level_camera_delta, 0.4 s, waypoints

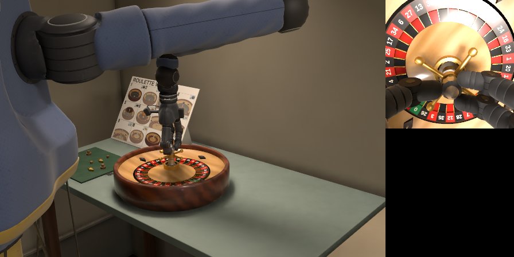R -89 586 1553, 1 100 4, 21 -4 98, 14, tips 0 -20 158, 15 18 160, -15 16 160. Base. Camera 716, -1 31 95, 100 3 0

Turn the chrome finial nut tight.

R500500500500500500510t500496500i500505500m500504500 B500500500
